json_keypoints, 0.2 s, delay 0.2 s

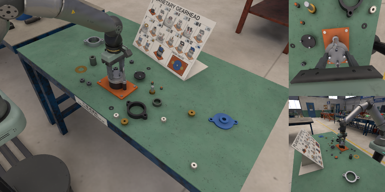R 518 -230 902, 0 0 -100, -100 0 0, 58. Base. Camera 13 -798 1509, 55 44 -71, 64 -77 3
{"arm": {"points": [518.1, -230.2, 1021.8, 557.1, -230.2, 901.9, 479.2, -230.2, 901.8]}, "base": [0.0, 0.0, 0.000]}

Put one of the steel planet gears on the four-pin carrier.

{"arm": {"points": [518.1, -230.1, 1024.2, 564.3, -230.2, 904.3, 472.1, -230.1, 904.2]}, "base": [0.0, 0.1, 0.000]}
